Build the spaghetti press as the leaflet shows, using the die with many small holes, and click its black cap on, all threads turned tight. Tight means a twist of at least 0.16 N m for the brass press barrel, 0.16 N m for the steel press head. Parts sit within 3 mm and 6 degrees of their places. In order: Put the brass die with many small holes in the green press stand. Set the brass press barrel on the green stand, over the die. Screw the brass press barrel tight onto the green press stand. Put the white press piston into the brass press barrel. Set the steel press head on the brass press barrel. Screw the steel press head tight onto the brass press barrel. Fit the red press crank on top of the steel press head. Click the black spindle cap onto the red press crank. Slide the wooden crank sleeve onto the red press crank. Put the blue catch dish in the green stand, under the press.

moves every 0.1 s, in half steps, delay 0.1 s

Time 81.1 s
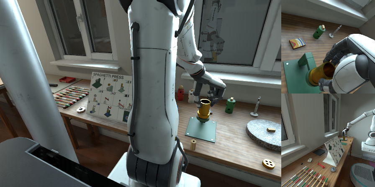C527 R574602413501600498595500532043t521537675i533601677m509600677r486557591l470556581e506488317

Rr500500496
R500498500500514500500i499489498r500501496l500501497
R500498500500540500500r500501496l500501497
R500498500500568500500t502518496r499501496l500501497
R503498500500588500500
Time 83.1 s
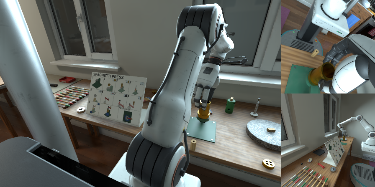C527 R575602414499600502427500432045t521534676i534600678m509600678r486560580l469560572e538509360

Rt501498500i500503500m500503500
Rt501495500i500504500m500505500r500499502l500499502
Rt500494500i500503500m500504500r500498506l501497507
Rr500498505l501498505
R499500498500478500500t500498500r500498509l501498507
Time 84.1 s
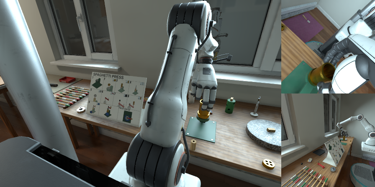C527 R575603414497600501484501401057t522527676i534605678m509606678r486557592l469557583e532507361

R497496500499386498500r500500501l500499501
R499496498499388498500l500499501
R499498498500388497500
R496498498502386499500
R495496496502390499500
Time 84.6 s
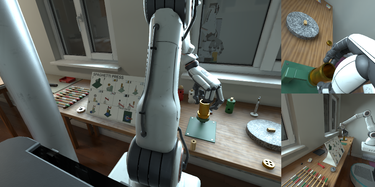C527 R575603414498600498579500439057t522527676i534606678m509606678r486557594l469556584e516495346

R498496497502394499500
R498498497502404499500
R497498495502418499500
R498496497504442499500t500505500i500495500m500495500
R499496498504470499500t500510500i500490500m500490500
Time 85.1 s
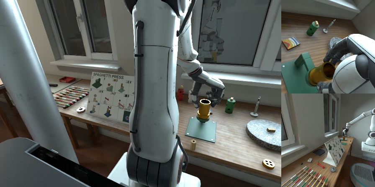C527 R574603413501600497597500523057t522527676i534606678m509606678r486557594l469556584e508488321

R499498498502490499500t500503500i499499500m500499500l501500500
Rt500508499i499498500m500498499r500501497l501500498
Rt501514497i499494499m500494498r500500496l501501496
Rt501519495i499491498m500491497r500500496
Rt501516496r500500496l501501496
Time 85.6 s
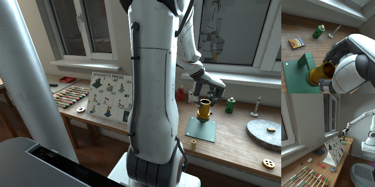C527 R574602413501600498595499532043t522536676i534601678m509601677r486557591l470556581e506488318

R500498500500514500500t501519496i499488498m500489497r500500496l501501497
R500498500500540500500r500500496l501501497
R500500500500566500500t502519496i499489498r500501496l500501497
R501500502500584500500r500501496l500501497
R503500500498596501500
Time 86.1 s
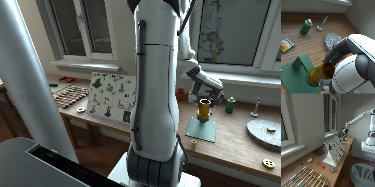C527 R574602413500600499600499495042t521537676i534600678m509600677r486558585l470558576e508488324

R503500500498600501500r499501496l500501497
R503500500498604501500
R502500499498604501500
R502500499498596501500r500502499
R503500498498580501500
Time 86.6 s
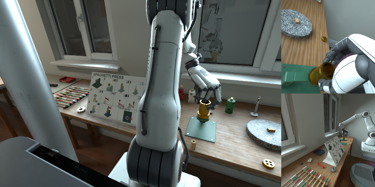C527 R575602414499600500553501415042t521536676i534600678m509599677r486558580l469559573e518496349

R503500498498562501500
R502500496498546501500t503520495r499502499l500500499
R502500496500540503500
R500500497501538502500
R502498496500536500500
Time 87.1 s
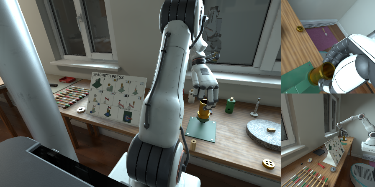C527 R575603414498600500504500400042t522536676i534600678m509599677r485561579l469559572e526504359

R500500497498536501500
R500500497498536501500
R502498496500536500500
R499498496501536502500
R499500496501536502500t506520495
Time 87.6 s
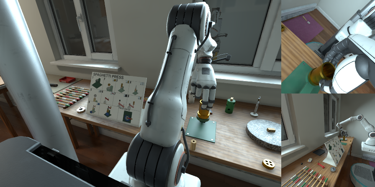C527 R575603414498600501470500405041t519536676i534599678m509599677r485561579l469559572e532507362

R500500497500536500500
R499498496500538500500t508520495
R501498494501534502500
R502498496501524502500
R500498497500516500500t510521495
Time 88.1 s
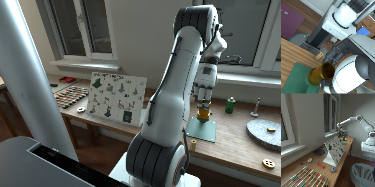C527 R575603414498600501442500419041t518536676i534598678m509599677r485561579l469559572e536509361

R499498496502514499500
R499498496503514500500
R499498498500498500500
Rt511521495i497491498
hold
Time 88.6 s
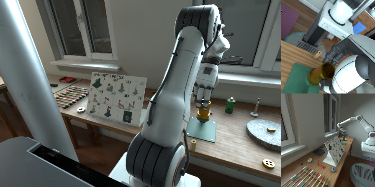C527 R575603414498600501438500421041t520536676i535599678m509598677r485561579l469559572e537509361

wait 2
Rt507515497i499493499m499494499
Rt502504500i500498500m500498500
Rt500499500i500501500m500501500
Rt500499500i500501500
Rt500499500i500502500m500502500
R500500497500502500500t500498500i500503500m500503500
Rt500494500i500506500m500506500r500499502l500499502
Rt501493500i500504500m500504500r500496505l501498505
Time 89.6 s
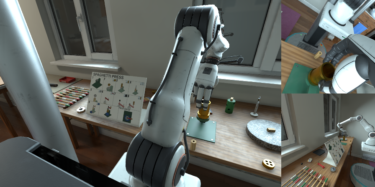C527 R575603414499600501438500422047t520533677i534601678m509601678r485561579l469559572e537509361

Rt501495500r501495507
R499494498t501505500i499497500m500497500r500497512l502497511
R499478498t501512500i499491500m500491500
R500458500t500513500i500488500m500488500r500501506
R508442501500498500500t500511500i500488500m500488500
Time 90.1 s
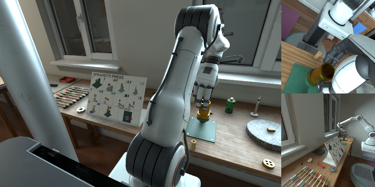C527 R575601414498600501437500422048t521533677i533602678m509602678r486556592l470555583e537509360

R518438504500494500500t500501499i500500499m500500499l500501500
R539458509498486501500t501505498i499498499m500497498r500501498l500501498
R559484514497474500500t501507498i499497499m500497499r500500496l501500496
R577502519497460500500t500499501i500499501m500498501r500500501l500500501
R584508521497450500500t500499502i501497501m500497501l500500502
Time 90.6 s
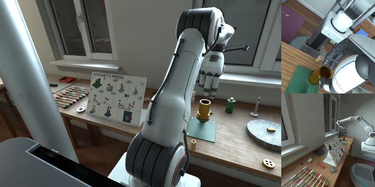C527 R583589416498600501447499415029t522543675i533593677m509594677r486558592l470556583e539512363

R587514522496442498500t499499501i501497500m500497500
R587514522496436498500t500503499i500498499m500498499r499500500l501500500
R582514522498434497500t500502500i500498500m500498500
R579514522498434494500t500503500m500499500r500500499
R577512522498434494500t500506499i499497500m500498500r500500497l500500497
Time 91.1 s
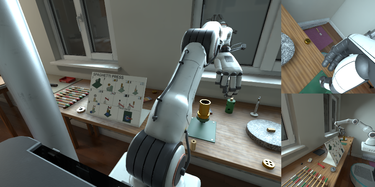C527 R606592422498600496499496400025t521544676i534590678m509590677r486557594l470556584e545524372

R574514521498434494500t500499500i500499500m500501500r500500501l500500501
R571514521501436494500t500498500m500500501r500500501l500500501
R571512521503436493500
R574512518503434493500
R577514519503434493500m500500499
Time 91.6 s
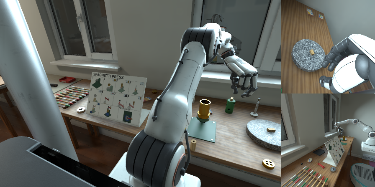C527 R627597427503600494556493418024t521544676i534589678m509589678r486557594l470556585e544522371

R578516520503434493500
R581516521503436493500
R584514521505440494500
R581514521505446494500
R569512517505460494500
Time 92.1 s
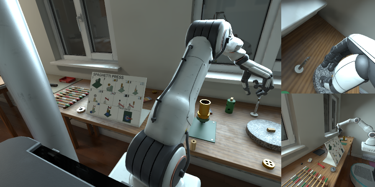C527 R650601433509600497593491464024t521544676i534589678m509589677r486557594l470556585e547518364

R555510512505472497500
R537506508505482497500
R523504505504490495500
R510500503502494496500
R503498500502498499500
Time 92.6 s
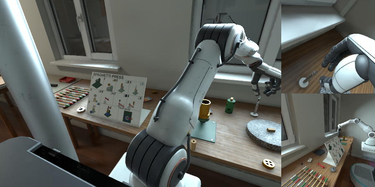C527 R664604437511599501599489488024t521544676i534589678m509589677r486557594l470556585e553521362

hold
hold
R497508510
R498520521
R498540518
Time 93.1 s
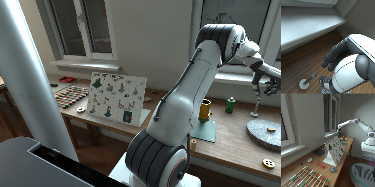C527 R664605438511599502599489489024t521544676i534589678m509589677r486557594l470556585e553522363

R499550508500498497500
R498550501
R497542500502500499500
R499532498
R499522498
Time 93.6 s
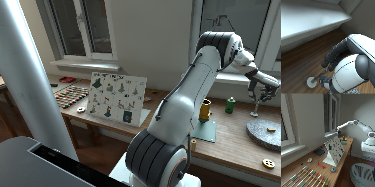C527 R664617441512599502599488489024t521544676i534589678m509589677r486557594l470556585e555527366

hold
hold
R499496498
hold
Rt500502500i500497500m500498500
Rt500504500i500495500m500496500
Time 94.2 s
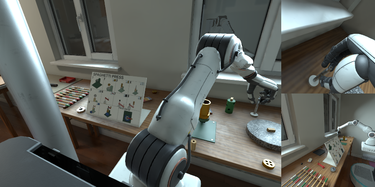C527 R664620441512599502599488489024t521544676i534589678m509589677r486557594l470556585e555528367

Ri500495500
Rt500503500i500495500m500496500
Rt500503500i500495500m500496500
Rt500503501i500494500m500496501
Rt500503500i500494499m500496500
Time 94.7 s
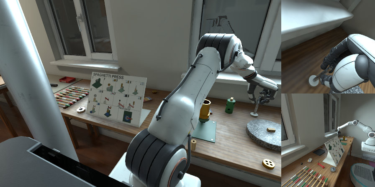C527 R664620441512599502599488489011t522549676i534581678m509583678r486557594l470556585e555528367

Rt500504500i500494500m500495500
Rt500505500i500495500m500494500
Rm500495500
Rt500501499i499498499m500499499
Rt500505498i499497499m500498498r500500498l501500499
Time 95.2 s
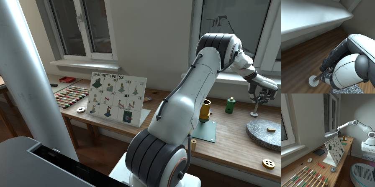C527 R664620441512599502599488489002t522553677i534574679m509578679r486557594l470556585e555528367

Rt500509496i498496498m500497497r500500496l501500496
Rt501510497m499496498r500500496
Ri499495498m499495498r500500496l501501496
Rr500500496l501501496
Rt500506499i499496499m500496499r500501496
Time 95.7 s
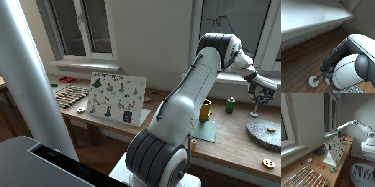C527 R664620441512599502599488489000t522555676i534573678m508578678r486557589l470556580e555528367

Rt500506498m500496498r500501496l500501497
Rr500501496l500501497
Rt500508498m500495498r500501496l500501497
hold
Rt500508498i499496499r499501497l500501497
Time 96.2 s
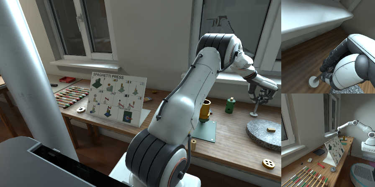C527 R664620441512599502599488489000t522555676i533573678m509577678r486558583l470558575e555528367

Rr499502498
R499496498t500508497m500494497r499502498l500501498
Rr500502499
Rr500502499
hold
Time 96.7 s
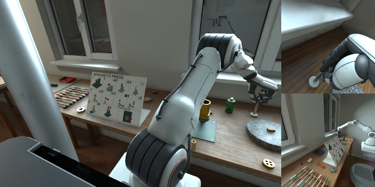C527 R664620441512599502599488489000t522555676i533572678m509577678r486560580l469559572e555528367

R496486498
R496470498
R485454496500502500500
R463442489500504500500
R440436481500506500500
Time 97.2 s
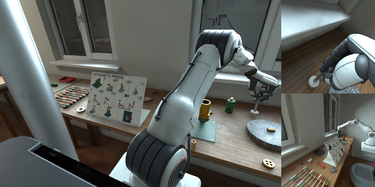C527 R662613440512599503599488488000t522555676i533572678m509577678r486561579l469559572e554525365

R424436476498510501500
R415442474498512501500
R411444475498512501500
R410446473498514501500
R410448473497516502500
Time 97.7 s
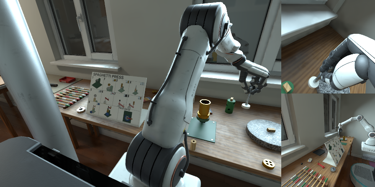C527 R641597434513599502597487479000t522555676i533572678m509577678r486561579l469559572e540508358

R407450473498516504500
R409450472498516504500
R410450473497518502500
R408450474497518502500
R410450473498516504500
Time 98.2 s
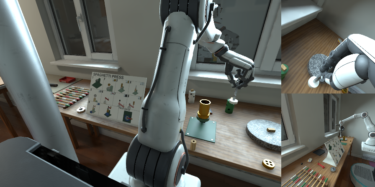C527 R616584426514599500592487464000t522555676i533572678m509577678r486561579l469559572e526498349

R411450472498516504500
R409450472497516502500
R407454473497516502500
R410458473498514504500
R413464474498512504500
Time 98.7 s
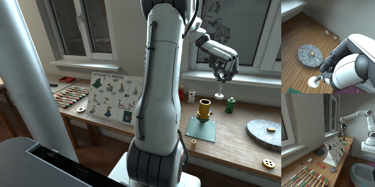C527 R591571419513599498586488450000t522555676i533572678m509577678r486561579l469559572e515492339

R423478474497508502500t499509498i499498499
R437496481497506502500
R458508486498504504500
R478514493500504503500
R492514496
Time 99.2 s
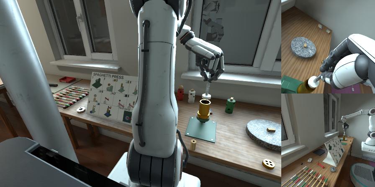C527 R574568414512599497583488445000t522555677i533573678m509578678r486561579l469559572e509490332

hold
hold
hold
hold
hold
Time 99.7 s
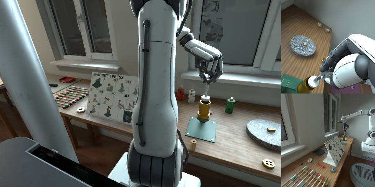C527 R574570414512599497582489445000t522555677i533573678m509578678r486561579l469559572e510490333

R500500497
hold
hold
hold
R502500499
R502504499502504499500
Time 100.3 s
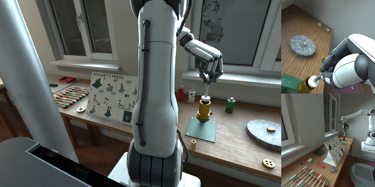C527 R574570414511599497582489445000t522555677i533573678m509578678r486561579l469559572e510490333

R503508498502506499500
R500510497
R500510497500502500500
R500508497
R500506497
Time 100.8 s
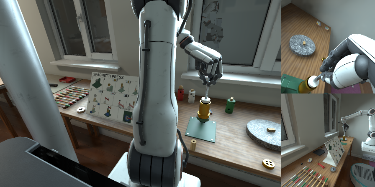C527 R574573414512599497581489442000t522555677i533573678m509578678r486561579l469559572e510490334

R500506497
R500506497
R500506497
R499504498
R499504498t498508497i500498499
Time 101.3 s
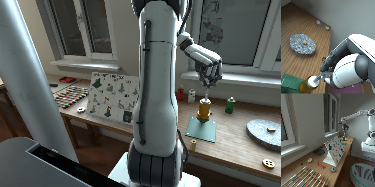C527 R574575414512599497581489442000t522555677i533573678m509578678r486561579l469559572e510491335

R500504497
R500502497
hold
hold
R500508497
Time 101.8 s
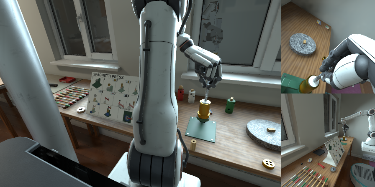C527 R574576414512599497580489442000t521555676i534572678m509578678r486561579l469559572e510491335

R500518497
R500526497
R499532498
R499534498
R500532497
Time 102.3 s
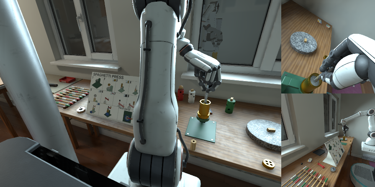C527 R574582414512599497581489442000t521555676i534572678m509578678r486561579l469559572e511491337

R500526497
R500522497
R499514498
R500508497t499506498i500499500m500495498
R500502497502502499500t500502499m500498499
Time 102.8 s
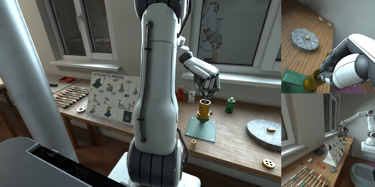C527 R574589414512599497580488442000t521555676i534572678m509578678r486561579l469559572e511492339

Rt500499500i500501500m500501500
Rt500499500i500502500
Rt500498500i500503500m500502500
Rt500497500i500503500m500503500
Rt500494500i500508500m500506500r500499502l500499502
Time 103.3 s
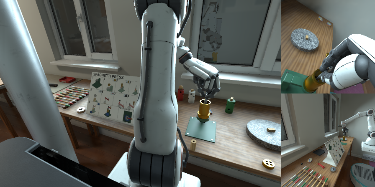C527 R574590414512599497580488441002t522554676i534574678m509579678r486561579l469559572e511492339

Rt500489500i500516500m500512500r500500505
Rt500489500i499517500m500511500r500498505l500499506
Rt500493500i499510500m500507500r500497509l502496506
Rl501498508
R499490498t500497500i500502500m500502500r499501505
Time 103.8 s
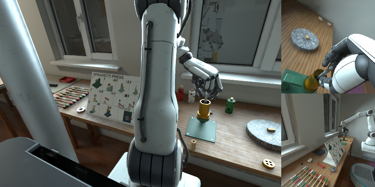C527 R574590414512599497580488441030t521541676i534592678m509592678r486559586l469557578e511492339

R499470498t500492500i500508500m500508500r500500503l500501504
R499446498t500487500i500513500m500513500r500500503
R494426502t500483500i500516500m500516500r500499502l501500502
R478426513501496502500t500485500i500514500m500514500r500499502
R446452534500486503500i500509500
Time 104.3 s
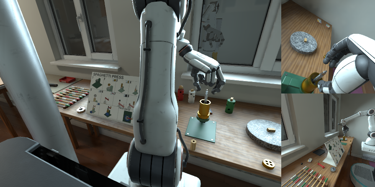C527 R574579414512599498580489441055t521529676i533605678m509605678r486558593l469556584e510491336

R420482547498480501500
R408500553500476500500
R406506550501472502500
R404508544500470503500
R402510538500468503500
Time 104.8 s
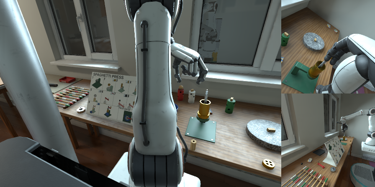C527 R553573427512599499590489457074t521519676i533614678m509614678r486557594l470556585e506491336

R399510535502466503500
R399508530503464505500
R397508524501462504500
R396508520501460504500
R397508517501460504500
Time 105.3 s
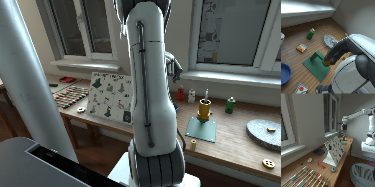C527 R525576436511599502599490488074t521519676i533614678m509614678r486557594l470556585e501491335

R396508513499458506500
R395510511499456506500
R394508507501456504500
R395508504501454504500
R394510502499454506500
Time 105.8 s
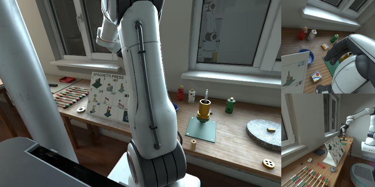C527 R496579441508600505596491528074t521519676i533614678m509614678r486557594l470556585e497490331

R395510504499454506500
R395512508499452506500
R396512513498452504500
R396512520498454504500
R396514527499452506500
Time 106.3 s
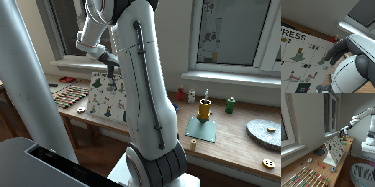C527 R467582443504600505575493566074t521519676i533614678m509614678r486557594l470556585e494490330

R400514532499452506500
R401514534498454504500
R401512536500454503500
R402514538501454504500
R404514541499456506500
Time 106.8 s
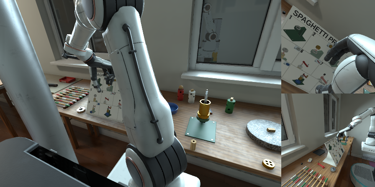C527 R438586452502600503539496592074t521519676i533614678m509614678r486557594l470556585e487493337

R405514546499456506500
R404514548501458504500
R406514547501460504500
R407516549501460504500
R409522552501460504500
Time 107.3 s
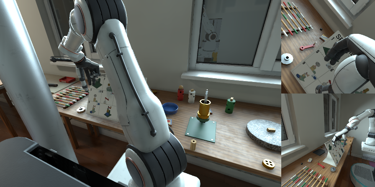C527 R411590464500600501499499600074t521519676i533614678m509614678r486557594l470556585e476501350

R413534550502462503500
R422552546502466503500
R435568539501468504500
R450584530501470504500
R465592523502474503500
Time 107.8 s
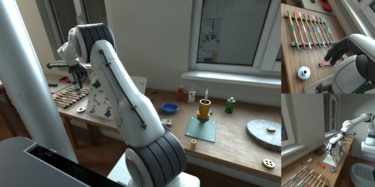C527 R389602477501600500465501594074t521519676i533614678m509614678r486557594l470556585e465517366

R479592515502478503500
R489582508501482504500
R498568504501486504500
R503548500502490503500
R503530498501494502500
